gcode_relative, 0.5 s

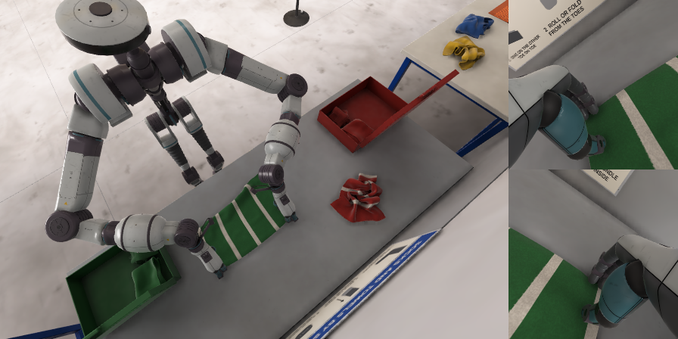R 730 -200 843, 2 0 -100, 100 -4 2, 40, tips 21 27 153, 30 88 154, 6 88 154. L 732 174 843, 3 1 -100, -100 -1 -3, 40, tips 21 -27 153, 30 -88 154, 6 -87 155. Base. Camera 942 -53 1988, -38 20 -90, 58 81 -7

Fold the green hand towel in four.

T1 G91 G1 X-4.3 Y-0.1 Z0.4 A0.0 B0.0 C0.0 S25.1
T1 M100 (thumb) -0.6 5.5 0.2
T1 M100 (index) 0.0 -6.9 0.1
T1 M100 (middle) 0.1 -6.2 0.0
T2 G91 G1 X-4.3 Y-0.3 Z-0.9 A0.0 B0.0 C0.0 S26.3
T2 M100 (thumb) -0.2 -4.1 0.0
T2 M100 (index) -0.1 7.7 0.1
T2 M100 (middle) 0.1 7.9 0.1
